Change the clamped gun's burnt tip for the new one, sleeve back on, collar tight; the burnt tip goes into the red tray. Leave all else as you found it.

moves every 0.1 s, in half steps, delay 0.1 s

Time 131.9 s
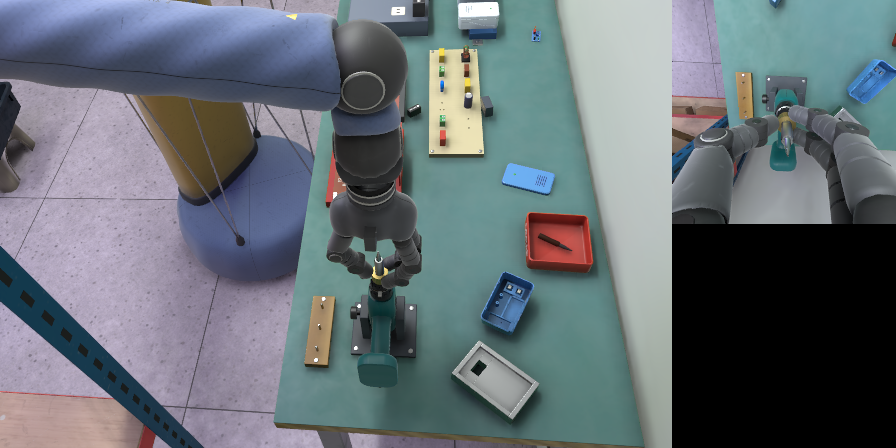C554 R491684365500600500598500479011t500483676i515515678m485517678e386581381

R503498505500590500500e510504502
R503496505500578500500e509478504
R501496506500560500500e510466506
R500496504500532500500
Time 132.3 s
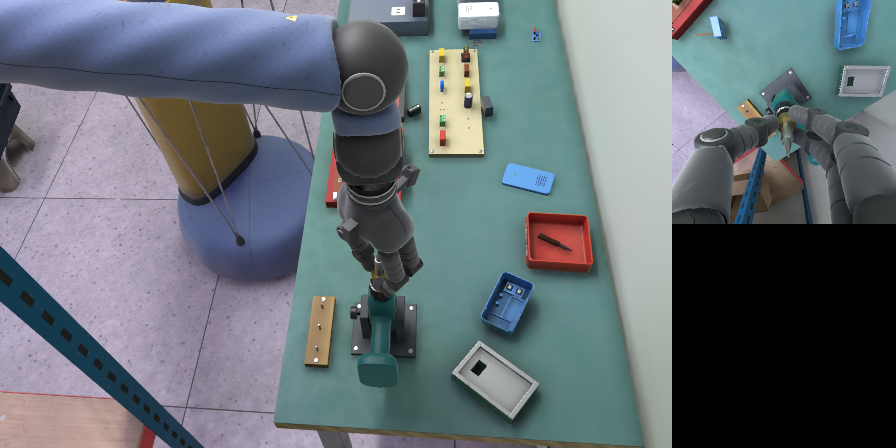C554 R491684365500600500565500424011t500483676i515515677m485517678e386580381

R500496504
hold
hold
R500496504500498500500t500515494i500489496m500486495e508494502
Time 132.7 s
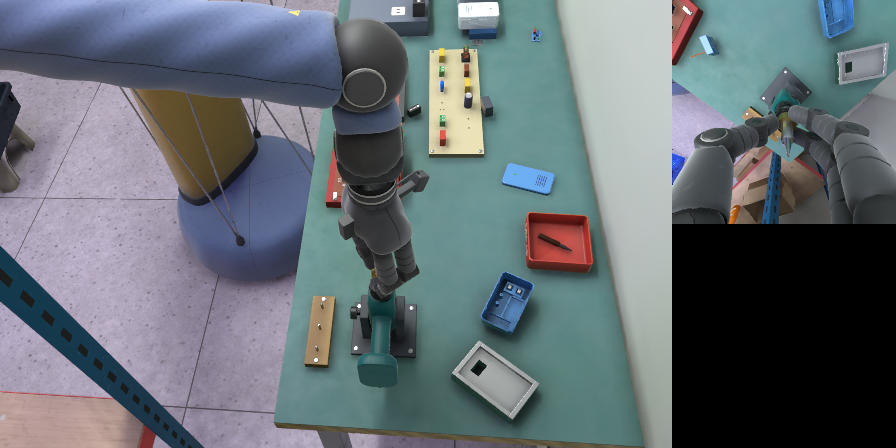C554 R491684365500600500553500415011t500483676i515515677m485517678e386577382

R500496504500496500500t500504499i500497499m500497499e511490503
R500496504500494500500t500499500i500501500m500501500e508494502
R500498504500490500500t500498500i500502500m500502500
R499498503500474500500t500497500i500503500m500503500
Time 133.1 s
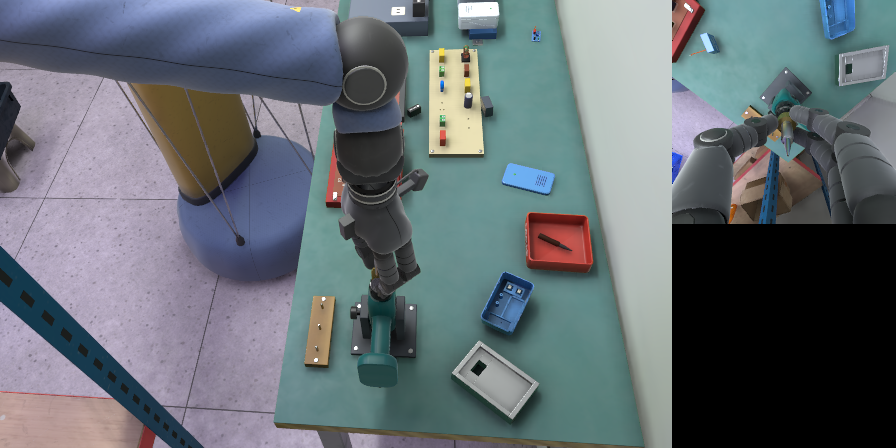C554 R491684365500600500556500417015t500481676i515517678m485519678e387575382

R499498503500452500500t500495500i500506500m500505500
R496496502500428500500t500492500i500509500m500507500e511490503
R496496502500412500500t500495500i500506500
R498496501500404500500m500503500e509486504
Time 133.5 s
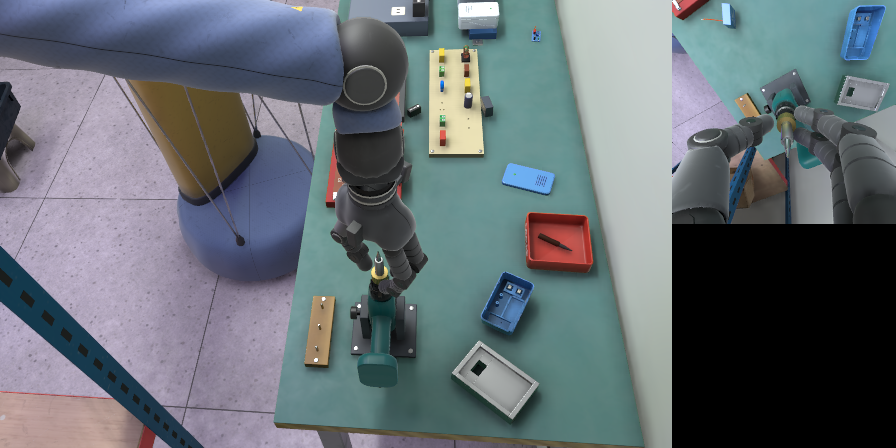C554 R491684365500600500585500447027t500474676i515524678m485524678e387573383

R497496499500402500500
R499496498502402499500e510480506
R497498499502402499500
R500494500500402500500
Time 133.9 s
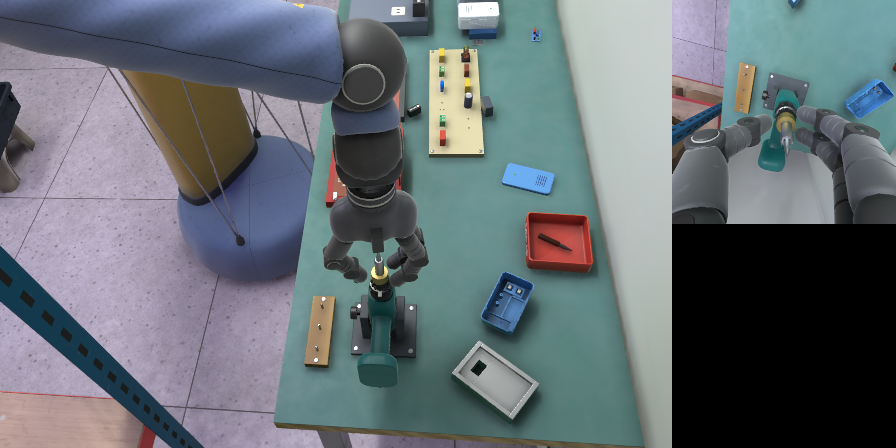C554 R491685364500600500598500518030t500473676i515525678m485526678e388569384

R500496500500402500500e513482507
R502496499499402498500
R503496501499402498500
R501496502500402500500e519478510
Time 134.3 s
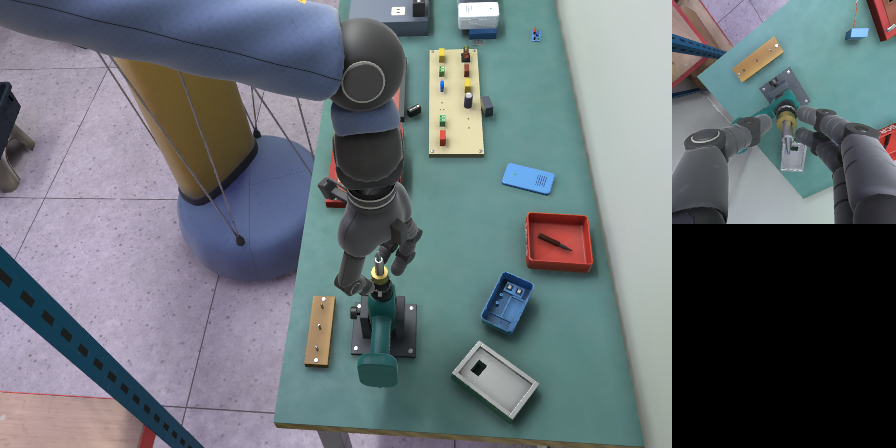C554 R491685364500600500561500579030t500473676i515525678m485526678e389564385

R501496502500402500500
R504494503500402500500
R504496503500404500500e519480510
R504496503499402498500
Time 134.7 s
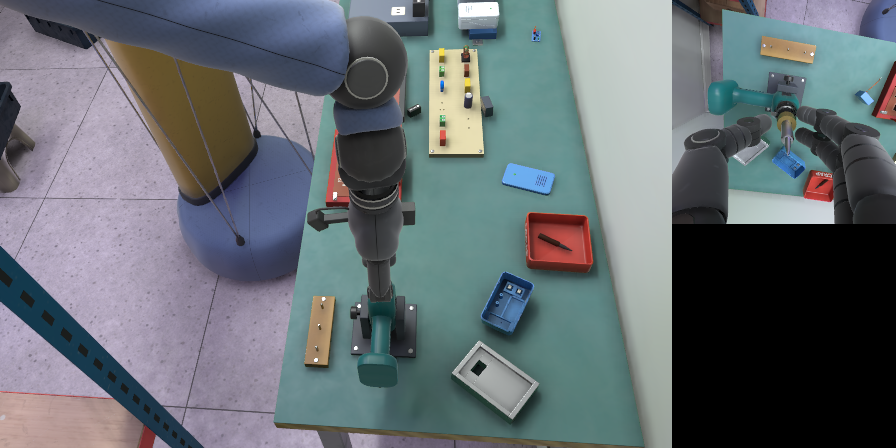C554 R492684363500600500491500600030t500473676i515525678m485526678e392559387

R500496504499400498500
R500496504500398500500e521476514
R503496505500398500500
R503494505502398499500e525474516
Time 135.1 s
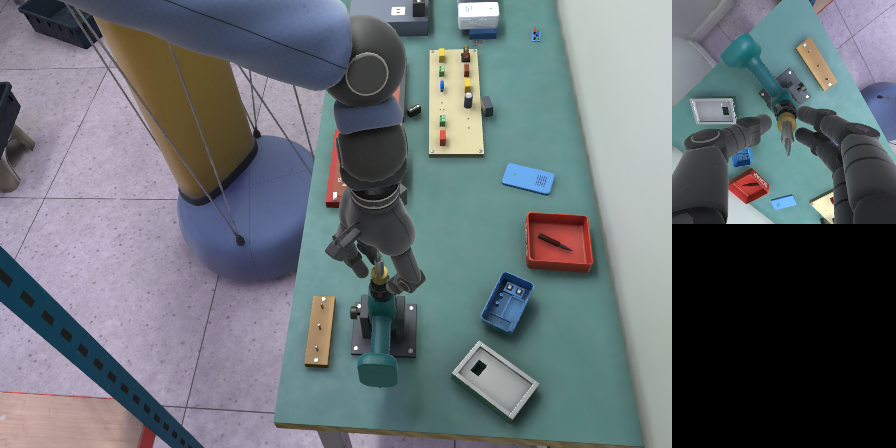C554 R492685364500600500425500566030t500473676i515525678m485526678e395552390

R501496506502396499500
R499496507499398498500
R499496507499402498500
R498496505500406500500
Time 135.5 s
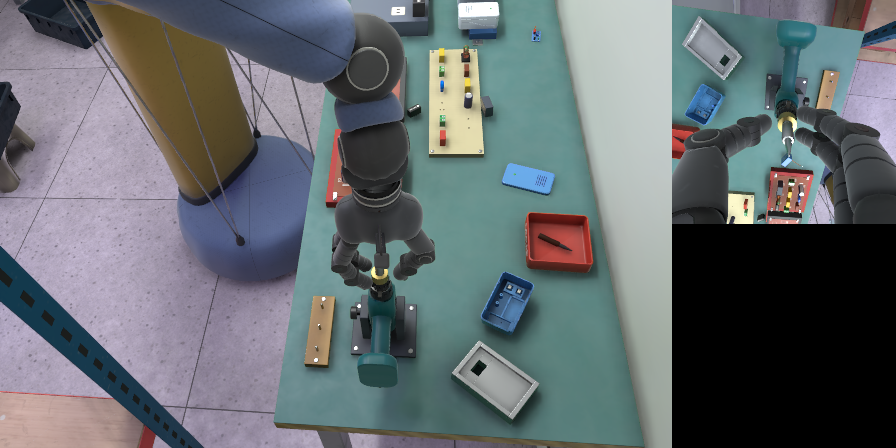C554 R493685365500600500400500496030t500473676i515525678m485526678e399545393

R498496505500408500500
R496498505500408500500t500503500i500497500m500496500
R497496504502406499500t500504500i500495500m500495500
R498496505502406499500t500504500i500495500m500495500
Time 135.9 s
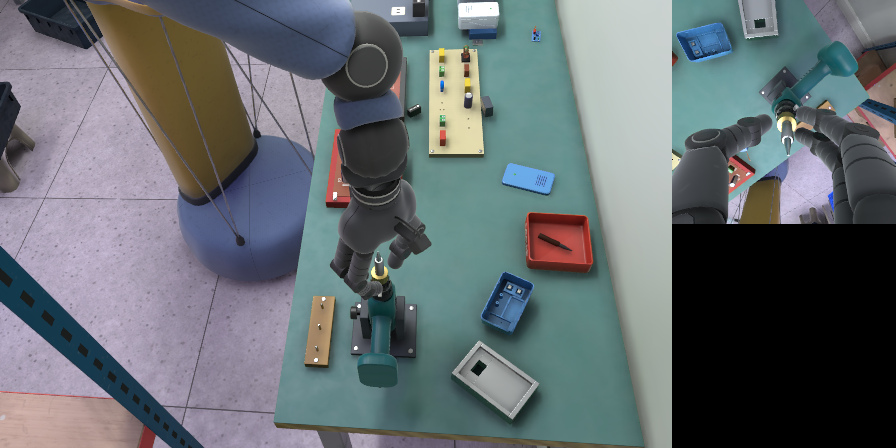C554 R492684365500600500427500432027t500474676i515524678m485524678e400543394

R497496506500420500500t500504500i500495500m500495500e494522489
R496496505500436500500t500504500i500495500m500495500e489534483
R497498504500460500500t500504500i500495500m500495500
Rt500504500i500500499m500500499e502516495
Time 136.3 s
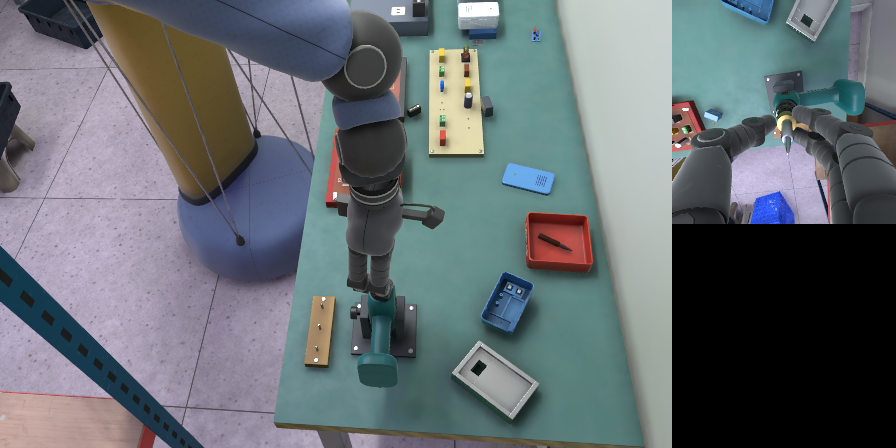C554 R492684365500600500470500405018t500479676i515519678m485519678e397546393

Rt500501499i500498499m500498499
R502498504500500500500t500510495i500490496m500490496
R501496502t500517492i500483494m500484494
Rt500519492i500482494m500483494
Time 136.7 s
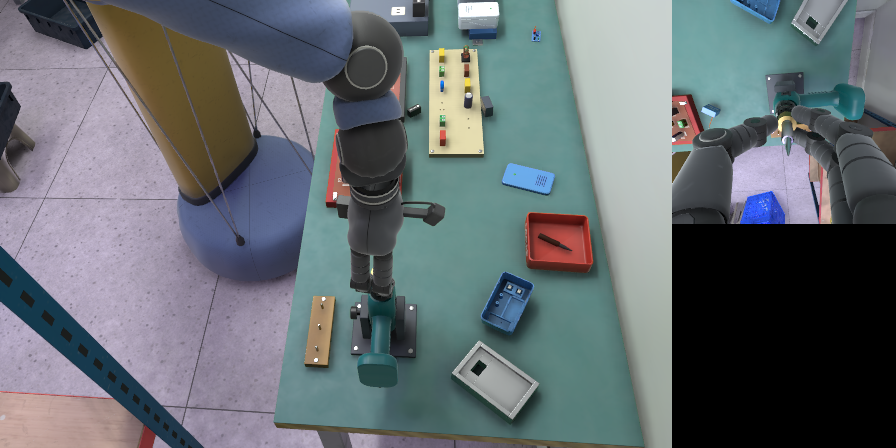C554 R492685365500600500476500403015t500481676i515519678m485518678e397547392

R502496504500510500500t500521491i500482493m500483493e498520492
R502496504500524500500t500523489i500481492m500482492e496528488
R504496503500550500500
R504496503500580500500m500483493
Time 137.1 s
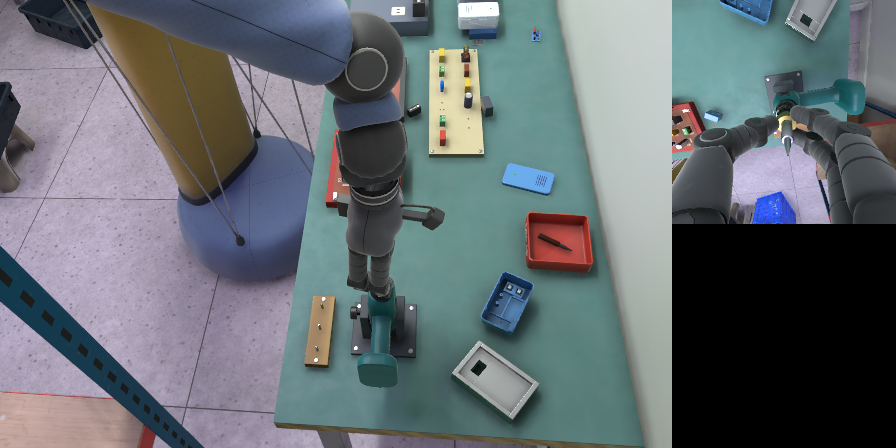C554 R492685365500600500464500407011t500483675i515517678m485515677e396549391

R504496500498596501500
R504496500498602501500
R504496500499602498500e493534488
R502496499499602498500
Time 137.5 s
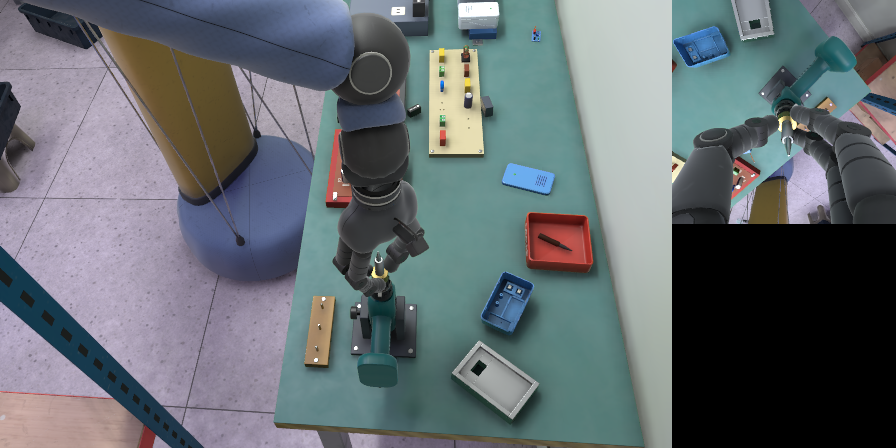C554 R492685365500600500412500452011t500483675i515517678m485516677e394556388

R502496499500602500500
R502496499500602500500
R502496499498600501500e496528493
R499496498498600501500
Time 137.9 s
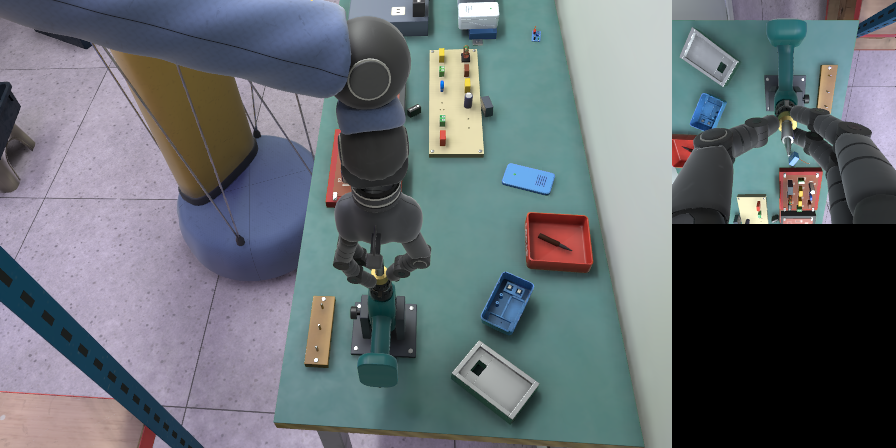C554 R493685364500600500403500525011t500483675i515517678m485516677e391562386

R499496498498600501500
R497496499500602500500e496528493
R498496501499602498500
R496496502498600501500
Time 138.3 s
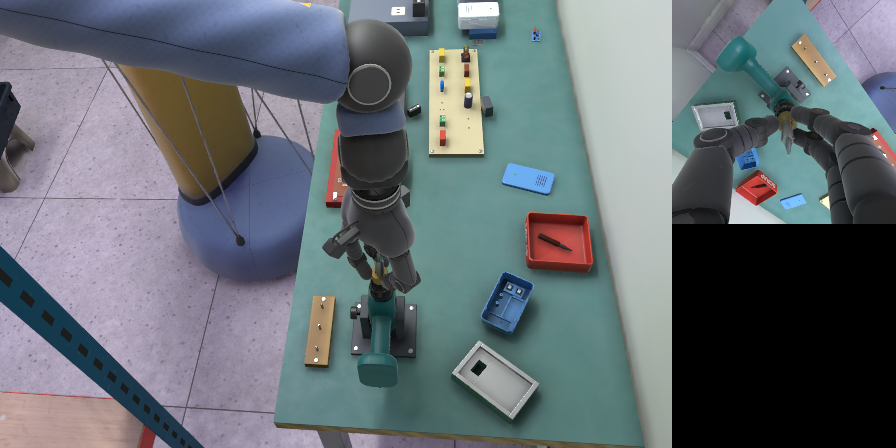C554 R492685364500600500447500585011t500483675i515517678m485516677e390567384

R496496502498600501500e497526495
R496496502500598500500
R497496504500596500500
R497496504498596501500t500521490m500481492e501520497
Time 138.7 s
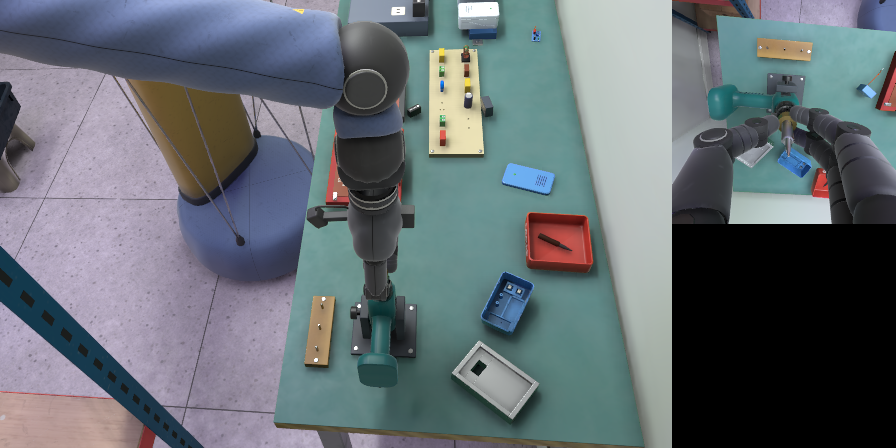C554 R491685363500600500518500598011t500483675i515516677m485517678e388572383

R498496505498596501500
R500496504498580501500
R501496502500468500500i500485494m500479491e505498502
hold
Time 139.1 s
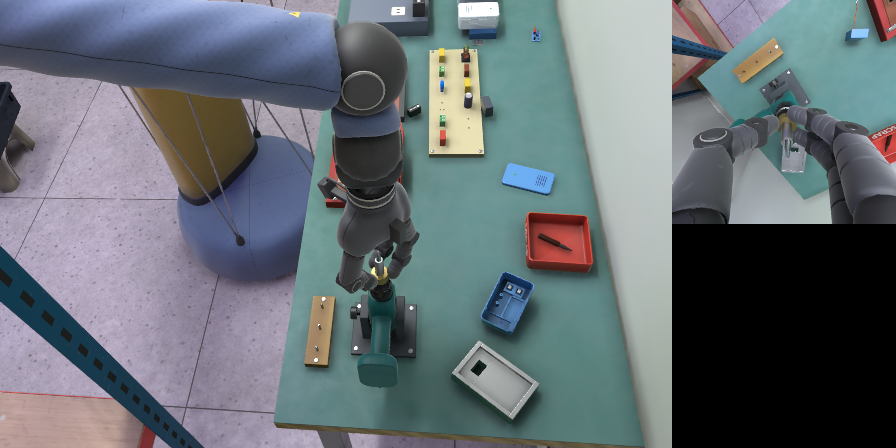C554 R491685364500600500567500574010t500483675i515513677m485518678e386576382

hold
hold
hold
R501496502500512500500e511492503
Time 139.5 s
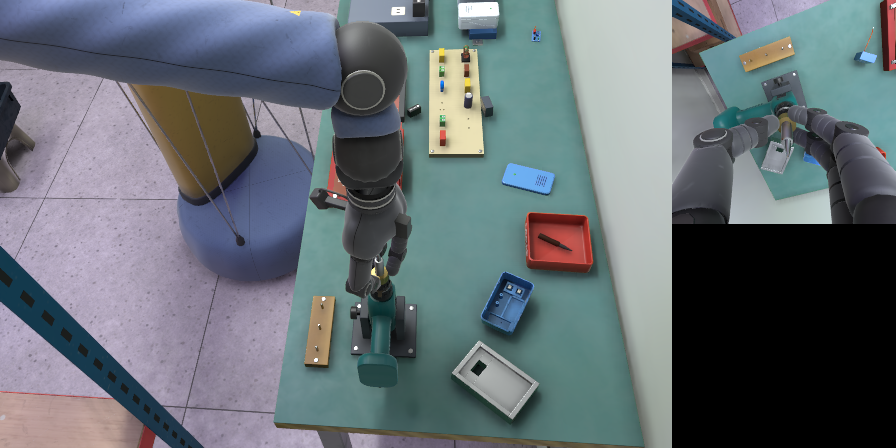C554 R491685364500600500547500588011t500483675i515514677m485517678e387574382

R503496501500526500500e512484505
R503496501498530501500
R503496501498530501500e509490504
R503496501500528500500e510480506
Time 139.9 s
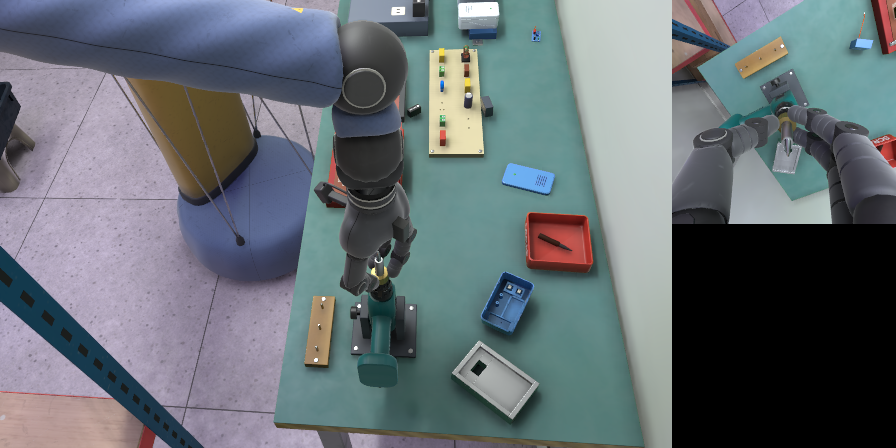C554 R491685364500600500562500579011t500483675i515514677m485518678e388572383

R503496501499522498500
R503496501497512499500
hold
R504496500500502500500i500487494m500477491
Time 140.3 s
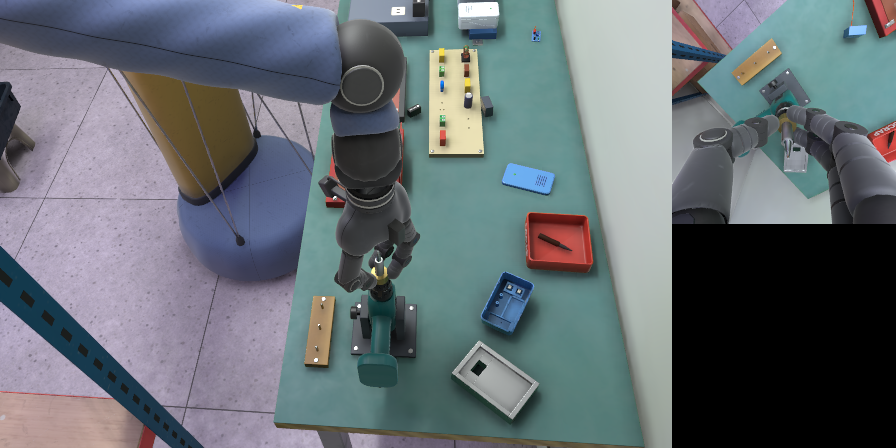C554 R491685364500600500571500570010t500483675i515512677m485518678e388569383

hold
hold
R499496503500500500500
hold
hold
